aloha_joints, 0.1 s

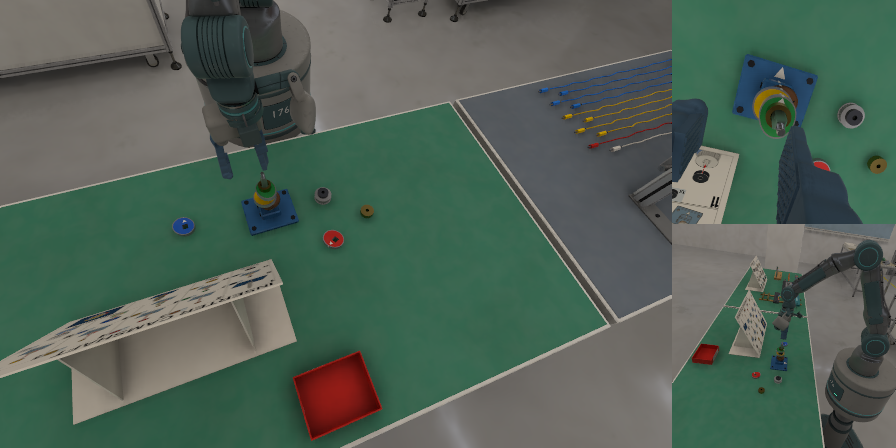R joints 32 18 117 7 47 -19, 424 -226 200, 2 8 -100, 30 95 9, 55. Torso joints 204. Base. Camera 828 -401 746, -33 34 -88, 62 78 7
[0.567, 0.315, 2.035, 0.114, 0.818, -0.340, 0.61, 0.204, 0.000, 0.000, 0.000]

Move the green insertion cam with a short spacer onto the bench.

[0.514, 0.348, 2.057, 0.134, 0.763, -0.308, 0.61, 0.204, 0.000, 0.000, 0.000]
